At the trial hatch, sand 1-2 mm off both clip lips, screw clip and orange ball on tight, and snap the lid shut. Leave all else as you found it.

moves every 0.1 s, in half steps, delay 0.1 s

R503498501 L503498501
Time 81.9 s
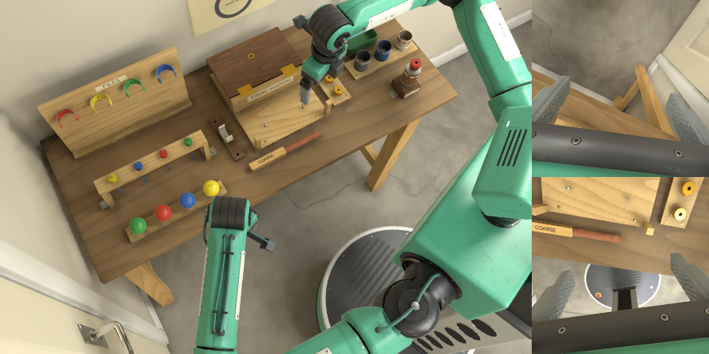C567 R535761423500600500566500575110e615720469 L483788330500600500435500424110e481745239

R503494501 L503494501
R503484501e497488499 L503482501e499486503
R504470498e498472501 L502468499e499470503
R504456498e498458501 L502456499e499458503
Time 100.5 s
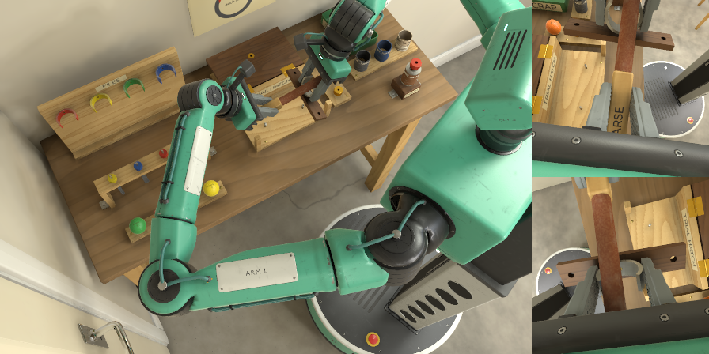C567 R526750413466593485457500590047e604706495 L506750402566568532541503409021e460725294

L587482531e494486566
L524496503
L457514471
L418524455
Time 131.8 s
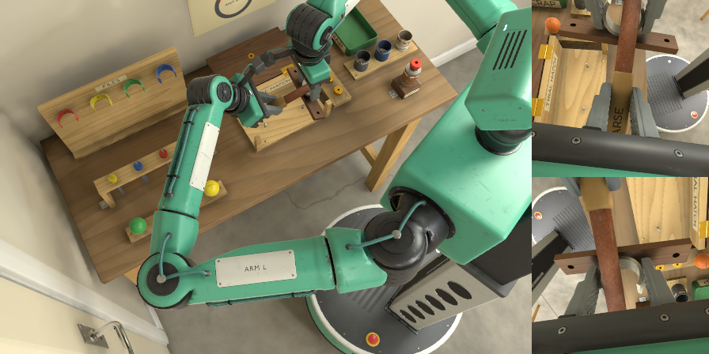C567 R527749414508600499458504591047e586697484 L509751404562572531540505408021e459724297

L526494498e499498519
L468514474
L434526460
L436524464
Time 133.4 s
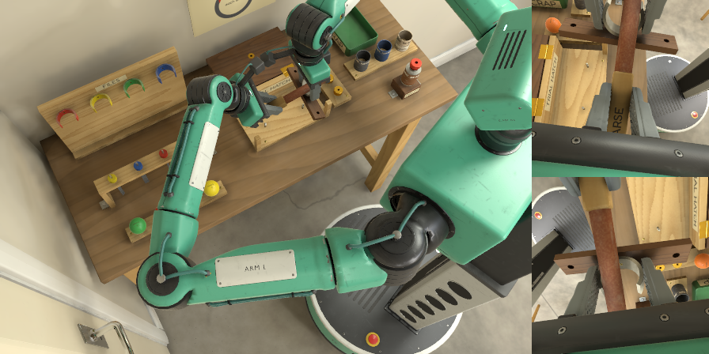C567 R527749414508600499458504591047e586697484 L509750404562572531540505408021e459723297

L526494498
L467514472
L434526460
L434524465
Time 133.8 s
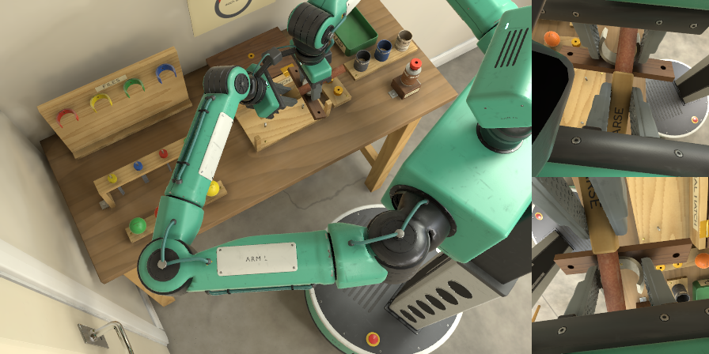C567 R528749414507600499458504591047e585697484 L514749407563572531539505408021e459723300

L491506487
L550486510
L584472521
L578474520e495484550
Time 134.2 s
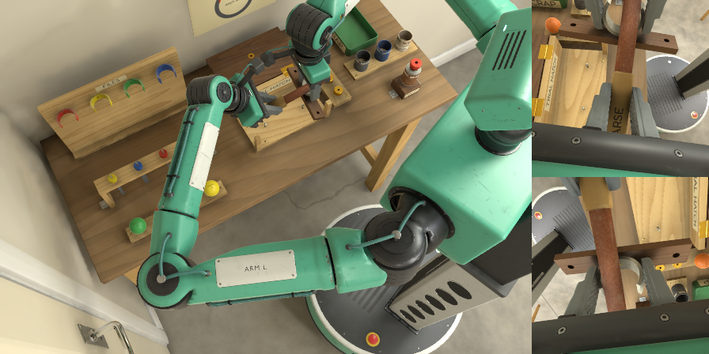C567 R527749414508600499458504591047e586697484 L509751404563572531540505408021e459724297

L526494498e499496514
L468514474
L432526461
L434526465
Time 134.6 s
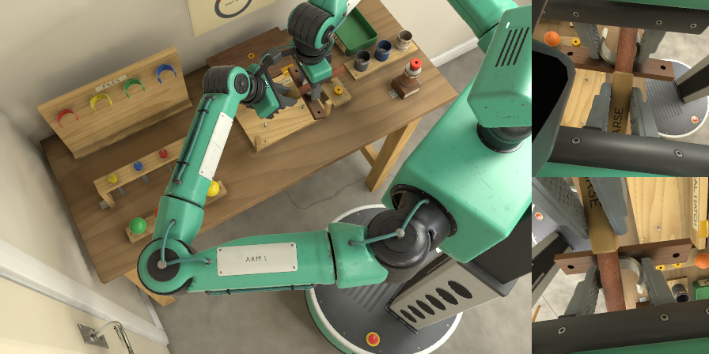C567 R528749414507600499458504591047e585697484 L514749407563572531539505408021e459722300

L490506485
L549486508
L585472523
L579476521
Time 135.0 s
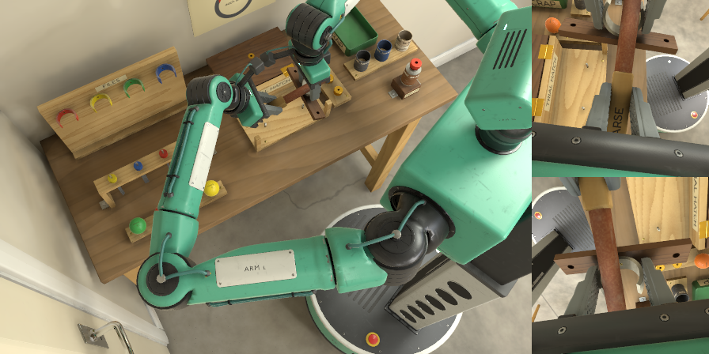C567 R527749414508600499458504591047e586697484 L509750404563572531540505408021e459723297

L526494498
L467514477e501506481
L424526477
L417524492
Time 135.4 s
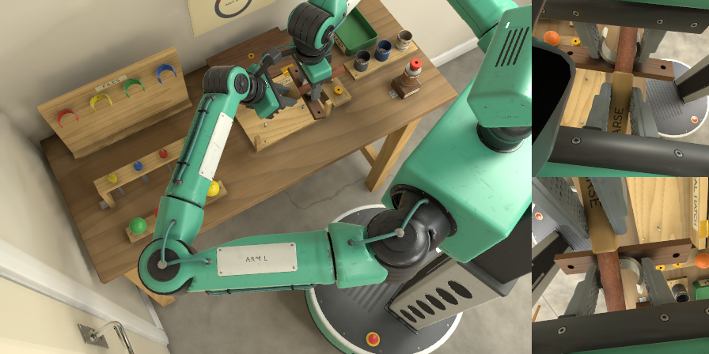C567 R528749414507600499458504591047e585697484 L514749407563572531539505408021e459723300

L447514503
L482506505
hold
hold
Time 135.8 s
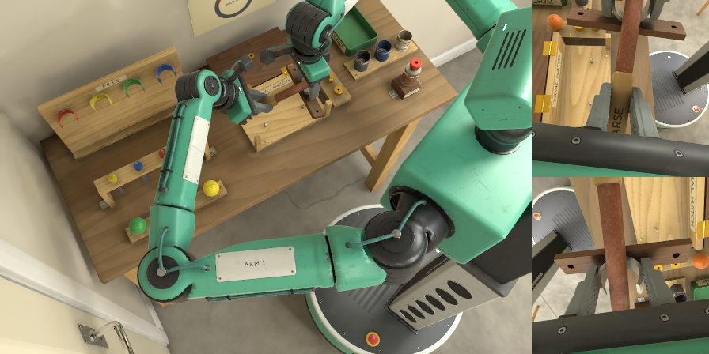C567 R527749415507600499458504591047e586697484 L502753406564572528535505407021e459724299

hold
hold
L504496495496490497500
L513494495495482496500
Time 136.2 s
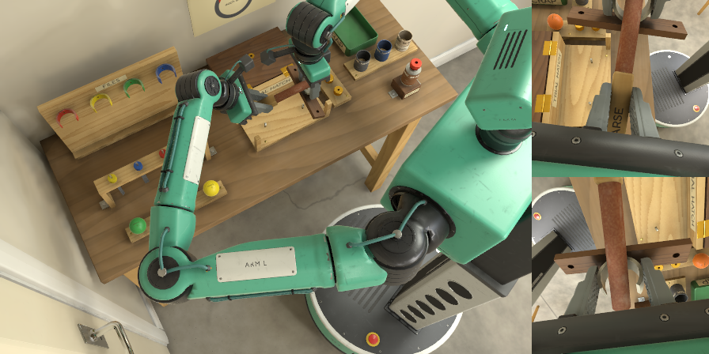C567 R527749415507600499458504591047e586697484 L502753406564572528536505407021e459724299

L533484519496486497500
L552476547
R503498501500500500500 L568470557500498500500
L565474545
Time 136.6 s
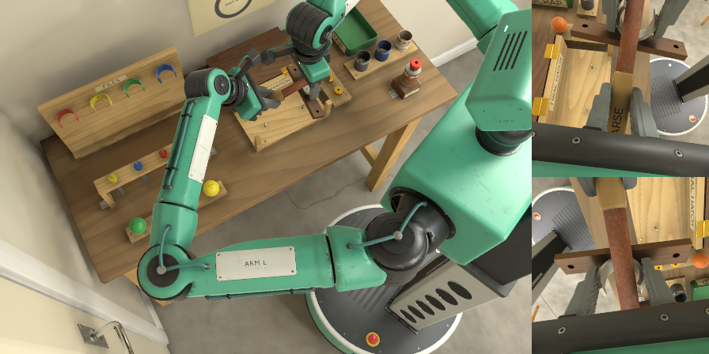C567 R527749415507600500458503591047e586697484 L508750409563571530542502409021e459723302

L515490515e499490512
L457510487
L423522470
L427522473
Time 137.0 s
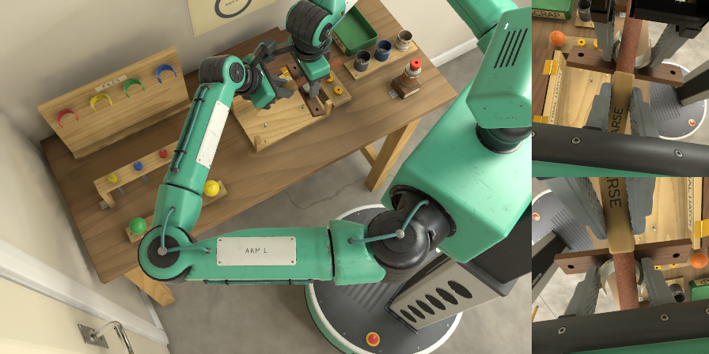C567 R527749416507600500458503591047e586697484 L512749412564571530541502409021e459722305

L479504500
L539482527
L573470540
L567472537
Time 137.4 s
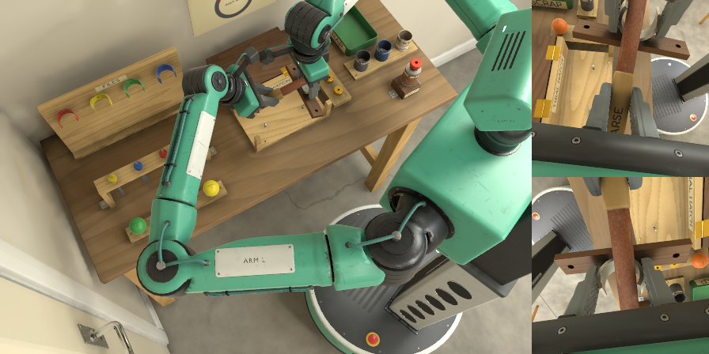C567 R527749415508600500459503591047e586697484 L507750410563571530541502409021e459723303

L514490513
L455510488
L422524473e502508449
L427522473
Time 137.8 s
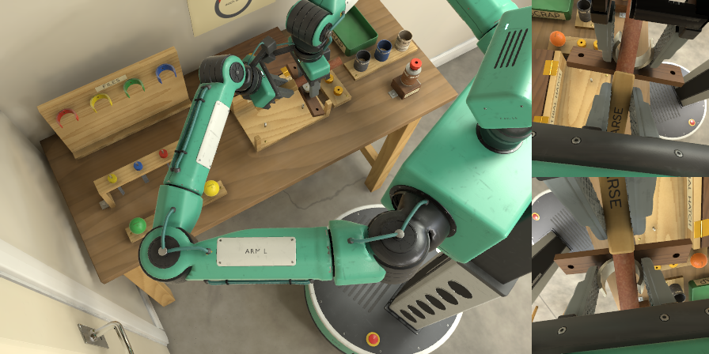C567 R527749416507600500458503591047e586697484 L512749412563571530541502409021e459723306

L483502498
L540484524
L572472541
L567472537
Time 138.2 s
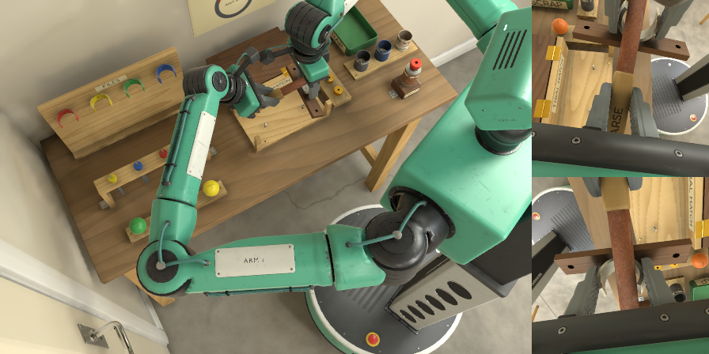C567 R527749415508600500459503591047e586697484 L507750410563571530541502409021e459723303

L514490513
L455510488
L422524473
L427522473
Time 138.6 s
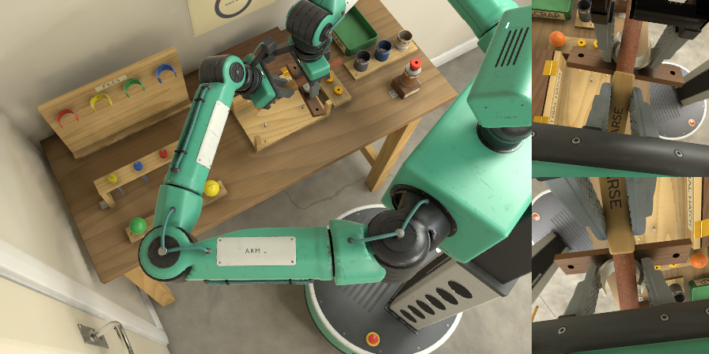C567 R527749416507600500458503591047e586697484 L512749412564571530541502409021e459723306

L481502499e500496487
L539482527
L572470541
L569472536
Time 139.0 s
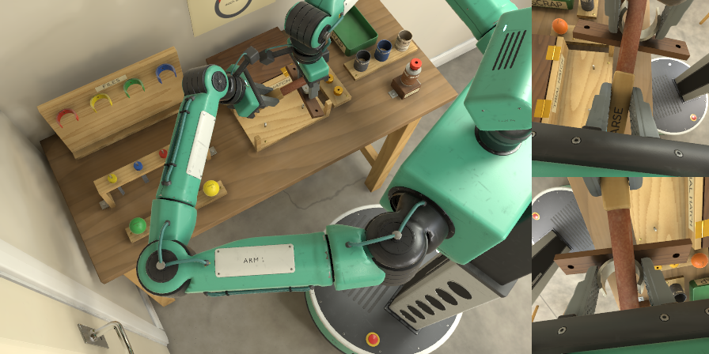C567 R527749415508600500459503591047e586697484 L507750410563571530541502409021e459723303

L514490513
L455512488
L421524471
L429522472
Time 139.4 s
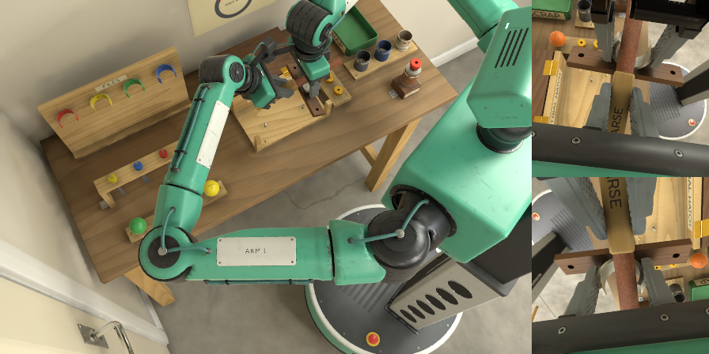C567 R527749416507600500458503591047e586697484 L512749412564571530541502409021e459723306

L483502498
L539482527e497484529
L572470541
L567472537
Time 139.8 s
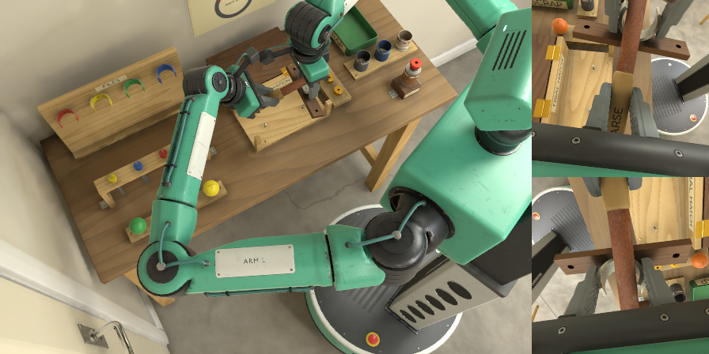C567 R527749415508600500459503591047e586697484 L507750410563571530541502409021e459723303

L514490513
L455510488
L424522472
L429522472
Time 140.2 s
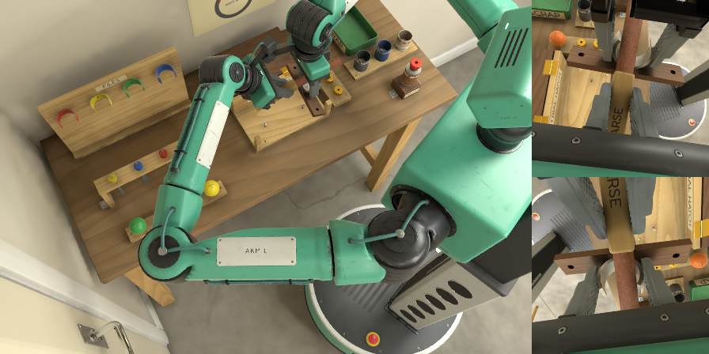C567 R527749416507600500458503591047e586697484 L512749412563571530541502409021e459723305

L481504499
L539482527
L572470541e497478549
R507500496 L567472537e498484544
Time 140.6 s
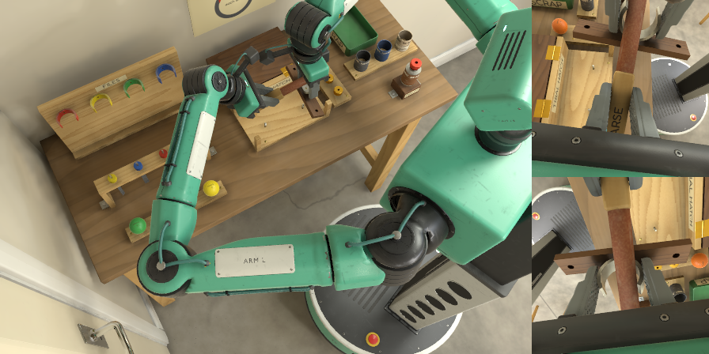C567 R527749415508600500459503591047e586697484 L507750410563571530541502409021e459724303

L513490511e500496509
L457510487
L423524470
L429522472
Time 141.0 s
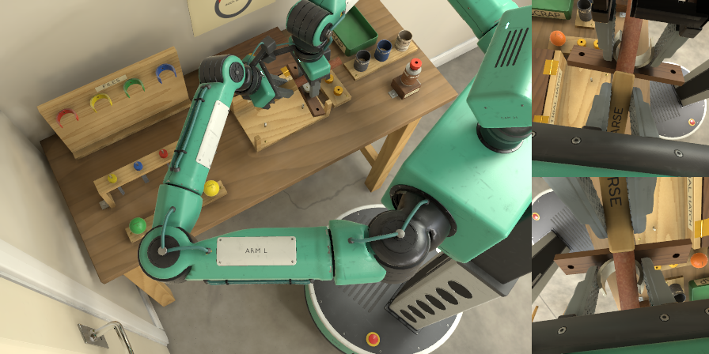C567 R527749416507600500458503591047e586697484 L512749412564571530541502409021e459722305

L481502499
L539482527
L572472541
L569472536
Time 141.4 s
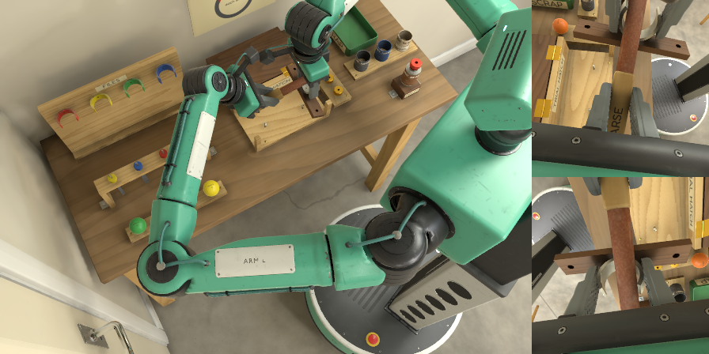C567 R527749415508600500459503591047e586697484 L507750410563571530541502409021e459723303

L515490512
L457512487e501502472
L421524471
L427522473
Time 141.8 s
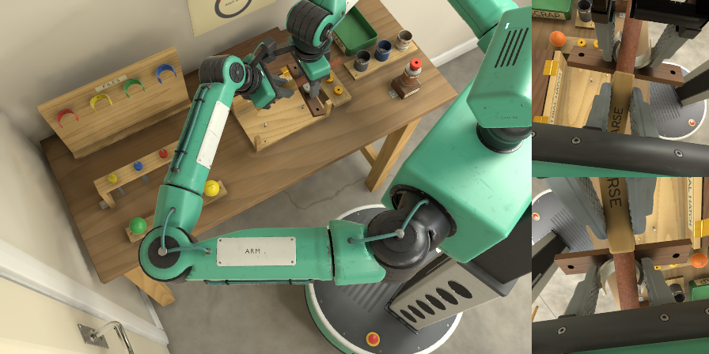C567 R527749415507600500458503591047e586697484 L510749411564571530541502409021e459723303

L481502499
L541482526
L573472540
L567472537
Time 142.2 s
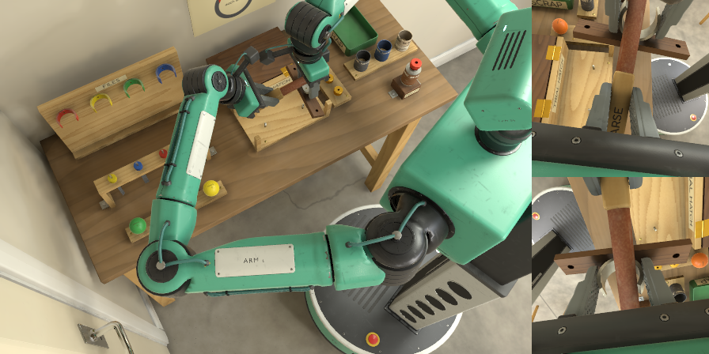C567 R527749415508600500459503591047e586697484 L510749411563572530541502409021e459723306

L514490513
L457510487
L423524470
L426522471e503508455
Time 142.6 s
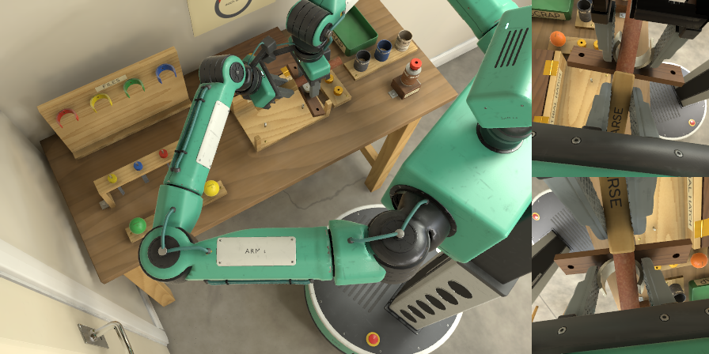C567 R527749416507600500458503591047e586697484 L512749412564571530541502409021e459723306

L481502499e501496493
L539482527e498490530
L572472541e497482549
L567474537e498486544
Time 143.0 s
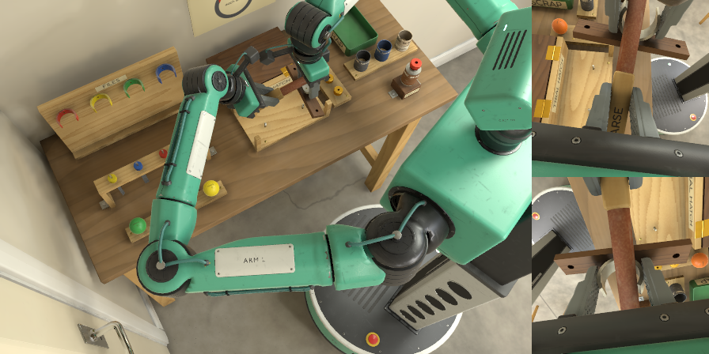C567 R527749415508600500459503591047e586697484 L507750410563571530541502409021e459723303

L515490512
L458510484
L429524456
L433524443
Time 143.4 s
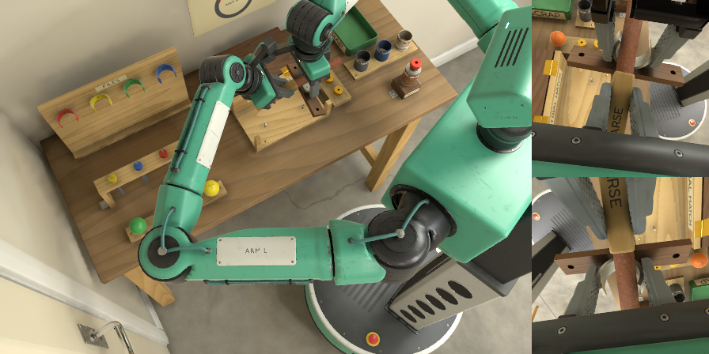C567 R527749416507600500458503591047e586697484 L512749412563571530541502409021e459722305

L466514457
hold
hold
L502498504
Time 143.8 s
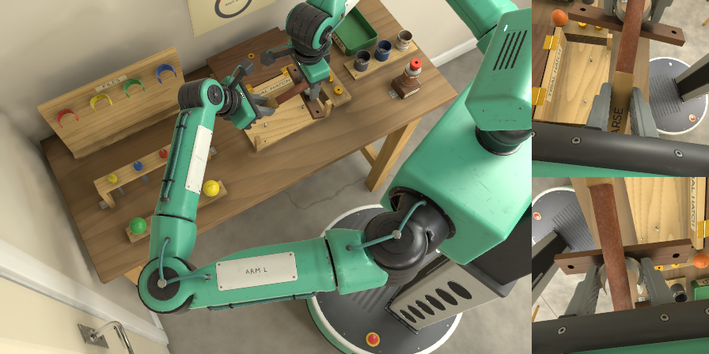C567 R527749414508600500458503591047e586697484 L503752403563571533544502410021e460724294

hold
hold
L503498496
hold
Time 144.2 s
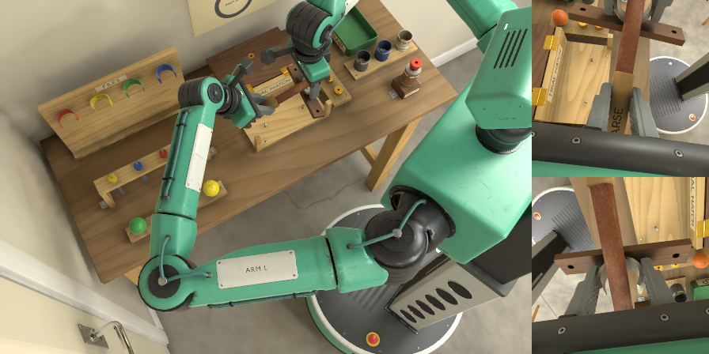C567 R527749415508600500458504591047e586697484 L503752404563571532544502410021e460724295

hold
hold
L525486534
L551476566501500497500e493490581
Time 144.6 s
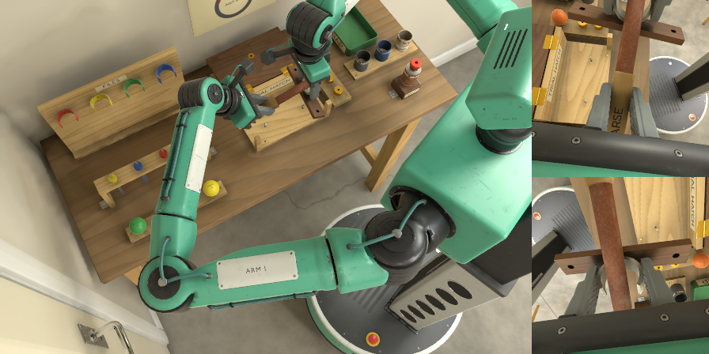C567 R527749415508600500458503591047e586697484 L503752404562571532544502410021e460724294

L569470565
L563472546
L514490513
L458510488
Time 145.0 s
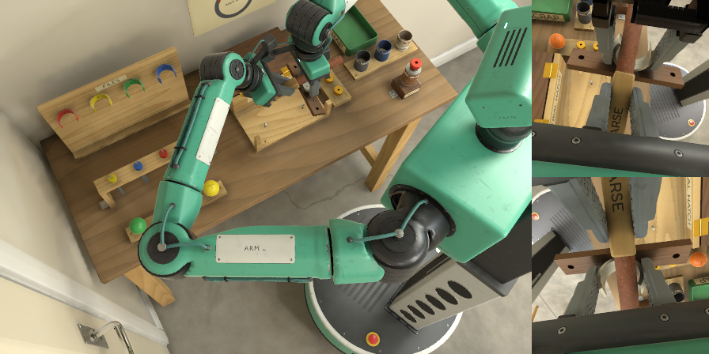C567 R527749416507600500459503591047e586697484 L515748414564571529540501408021e459722308

L422524473
L425524474
L478506498
L537482528
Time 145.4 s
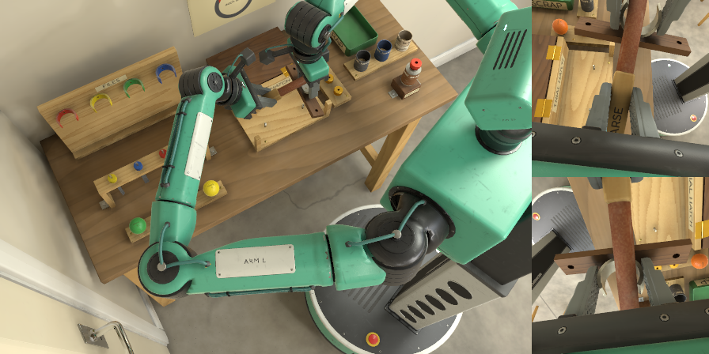C567 R526749415507600500458503591047e586697484 L503752409565570530541502409021e459725301

L572470541e497482545
L567472537e498478544
L514490513e500494509
L455510488e501510468
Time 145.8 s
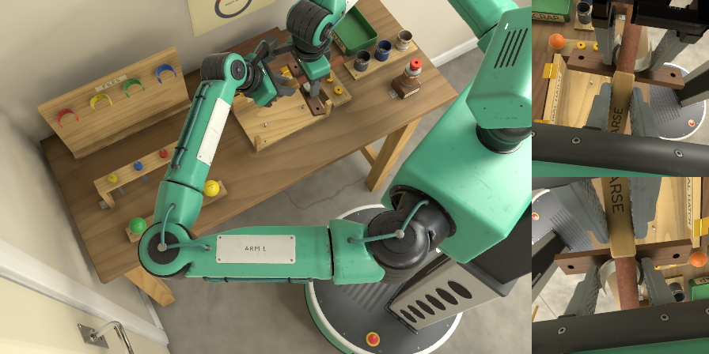C567 R527749416507600500459503591047e586697484 L515748414564571529540501408021e459722308

L421524474
L425524474
L481504499
L536482526
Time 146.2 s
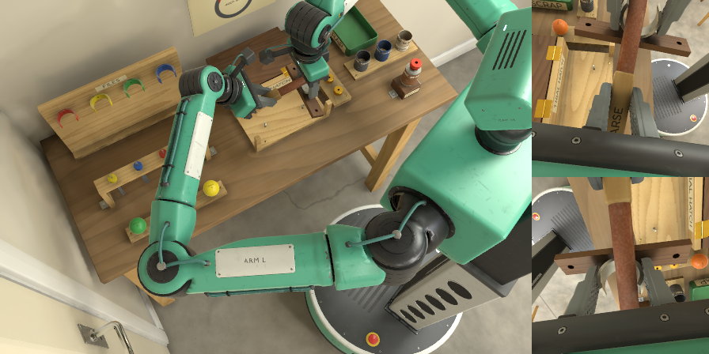C567 R526749415507600500458503591047e586697484 L503752409565570530540502409021e459724301

L572470541
L567472537
L512490514
L455512488
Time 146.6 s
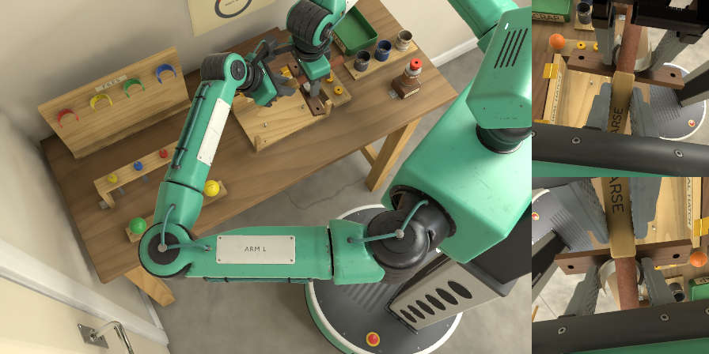C567 R527749416507600500459503591047e586697484 L516747414564571529540501408021e459723309

L422526473e502510449
L425522474
L478504498
L539484527
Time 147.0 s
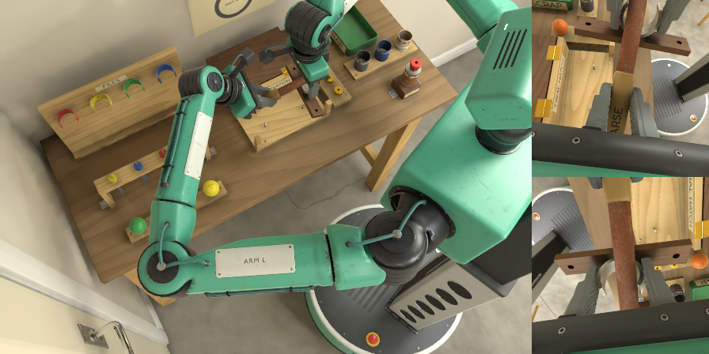C567 R526749415507600500458503591047e586697484 L503752409565570530540502408021e459724301

L572470541
L567472537
L514490513
L456510489
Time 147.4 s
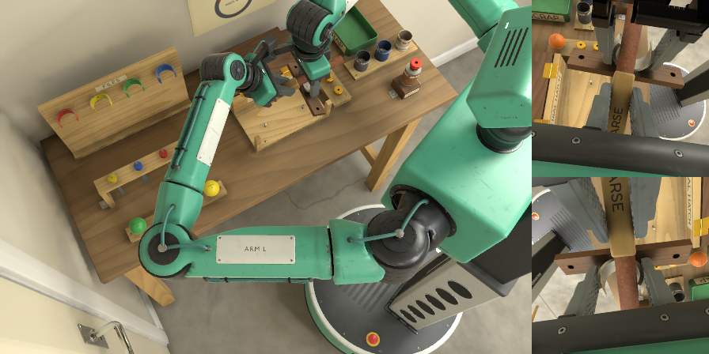C567 R527749416507600500459503591047e586696484 L516747414564571529540501408021e459723308

L421524474
L425524474e502504453
L481504499
L538482525
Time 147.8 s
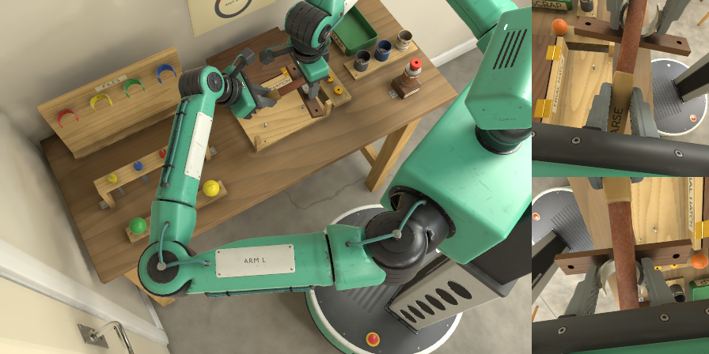C567 R526749415507600500458503591047e586697484 L503752409565570530540502408021e459725301

L572470541
L565472538
L514490513
L456512489
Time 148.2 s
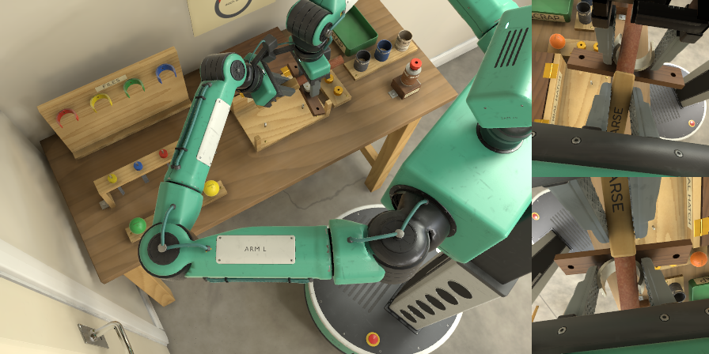C567 R527749416507600500459503591047e586697484 L516747414564571529540501408021e459722308

L422524473
L425522474
L479504500
L536482526e498488526
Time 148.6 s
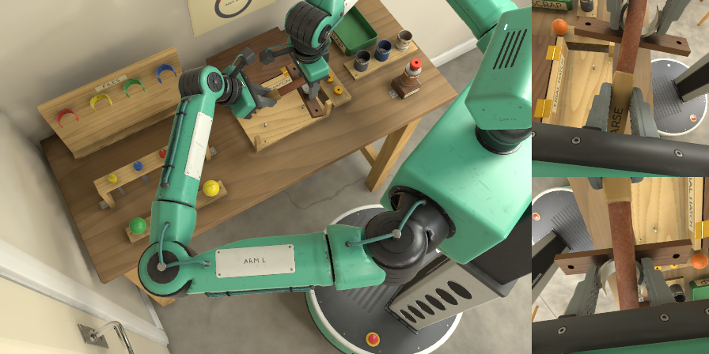C567 R526749415507600500458503591047e586697484 L503752409565570530540502409021e459725301

L572470541e497480545
L567472537e498480544
L515490515e499494507
L455512488e502514470
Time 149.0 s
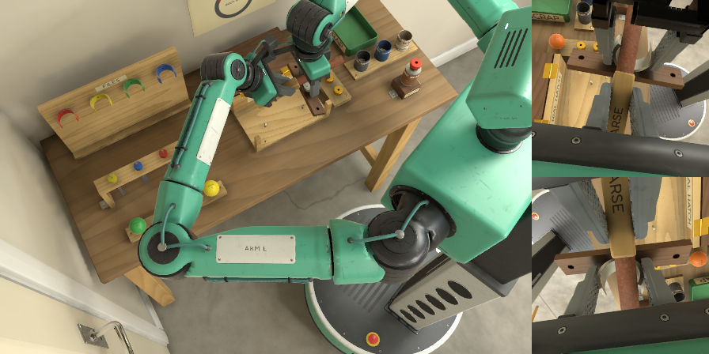C567 R527749416507600500459503591047e586697484 L516748414564571529540501408021e459722309

L421524474e502514449
L425524474e503512455
L478504498e501500488
L536482526e499494528
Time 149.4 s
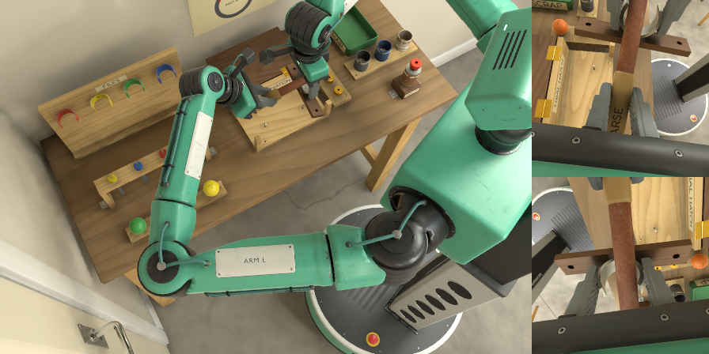C567 R526749415507600500458503591047e586697484 L503752409565570530540502409021e459724301

L572470541e498488547
L567472537
L514490513
L456512489
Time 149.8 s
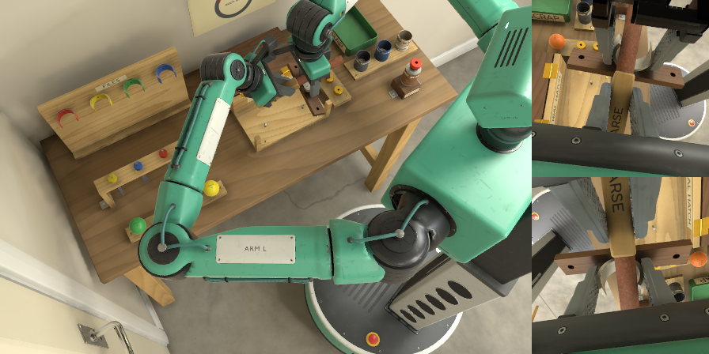C567 R527749416507600500459503591047e586697484 L516747414564571529540501408021e459722309

L422524473
L425524474
L478504498
L536482526
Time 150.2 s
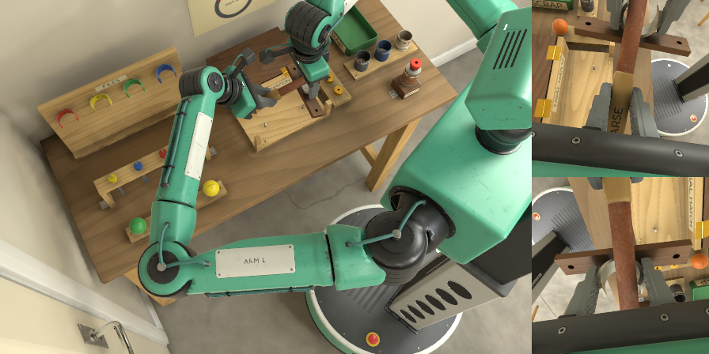C567 R526749415507600500458503591047e586697484 L503752409565570530540502409021e459725301

L572470541e497480545
L567472537
L514490513
L456512489
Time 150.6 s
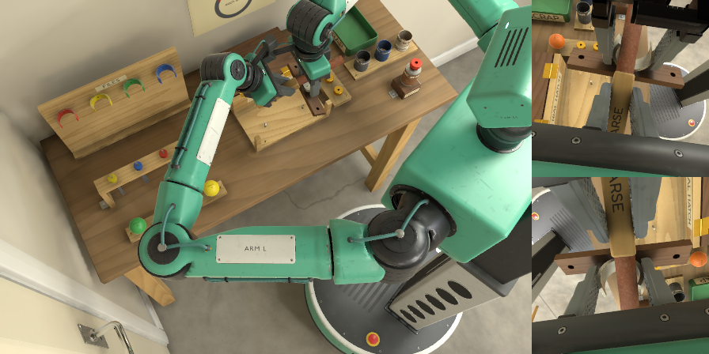C567 R527749416507600500459503591047e586696484 L516747414564571529540501408021e459722308

L421524474
L425522474
L479504500
L538482525
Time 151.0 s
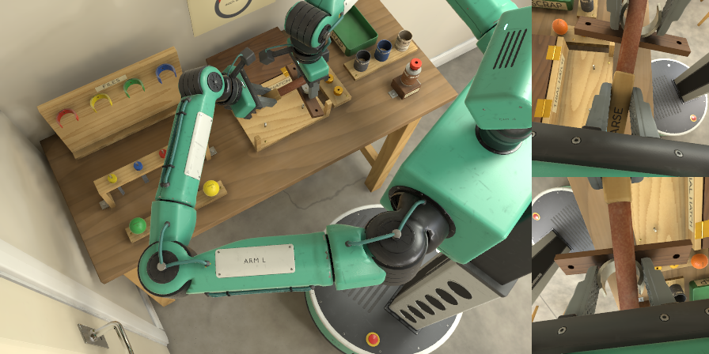C567 R526749415507600500458503591047e586697484 L503752409565570530540502408021e459725301

L572470541
L565472538e498484544
L514490513e499492507
L456510489e501506472
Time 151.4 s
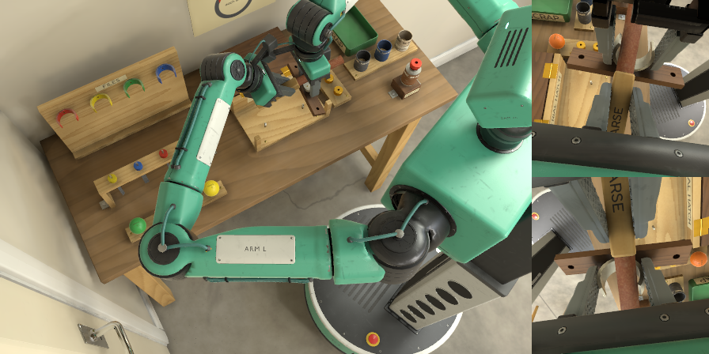C567 R527749416507600500459503591047e586697484 L516747414564571529540501408021e459723309

L422524473e502514449
L427524473
L478504498
L536484526
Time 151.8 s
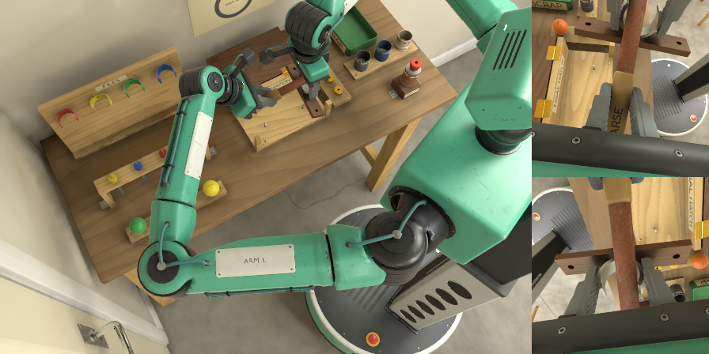C567 R526749415507600500458503591047e586697484 L503752409565570530541502409021e459724301

L572470541
L567472537
L514490513
L457512487
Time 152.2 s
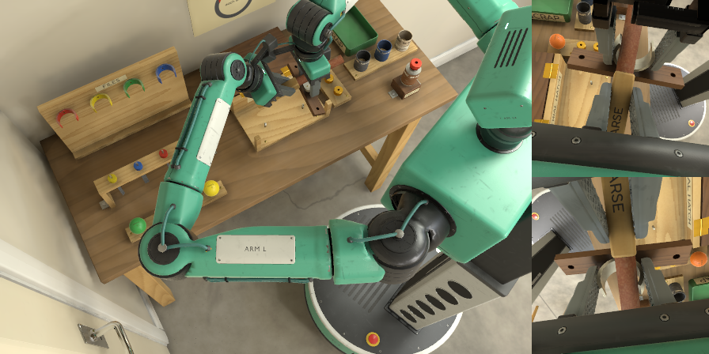C567 R527749416507600500459503591047e586697484 L516747414564571529540501408021e459722309

L429526456
L433526443e505506420
L461516457
L490504481
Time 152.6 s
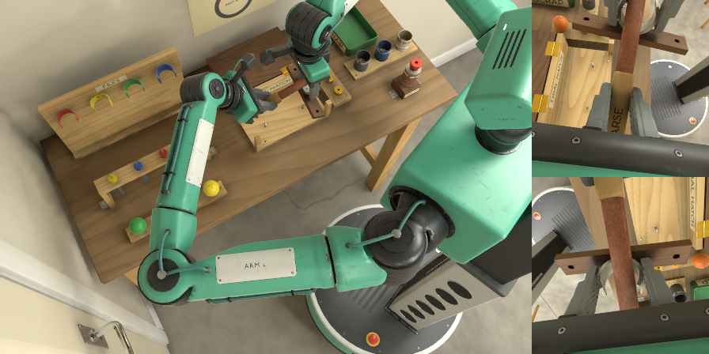C567 R527749414508600500458503591047e586697484 L503752405564570533544502410021e460725297

hold
hold
hold
L502498499
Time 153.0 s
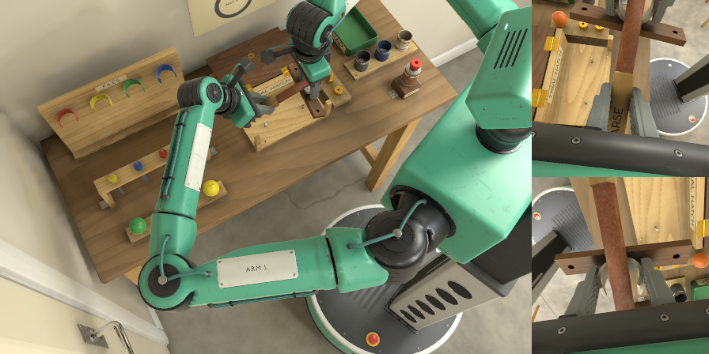C567 R527749415508600500458504591047e586697484 L503753405563570532544502410021e460724295

L516492517
L538480550
L561472563501502502500
L571470557
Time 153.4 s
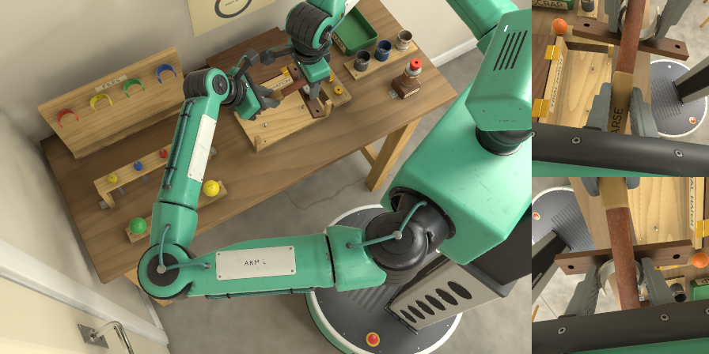C567 R527749415508600500459503591047e586697484 L509750411564571530540502408021e459724305

L543480529
L482500500
L437518479
L416526470e502510444
